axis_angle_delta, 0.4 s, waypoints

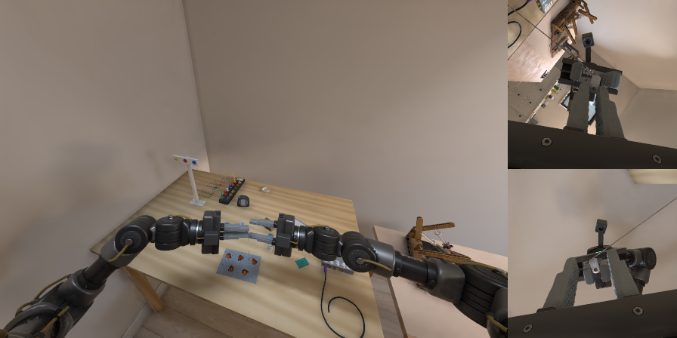R 481 83 292, 7 100 -3, -42 0 -91, 35. L 460 105 301, 31 -94 -15, 43 0 90, 9. Base. Camera 138 17 727, 83 16 -53, 18 -98 0

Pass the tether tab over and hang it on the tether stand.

right position: -0.9 -6.0 -0.8; gripper: 4.0
left position: 0.5 0.9 0.1; rotation: 0.69 0.14 0.71 1.4; gripper: 0.7
base: 0.0 0.0 0.0
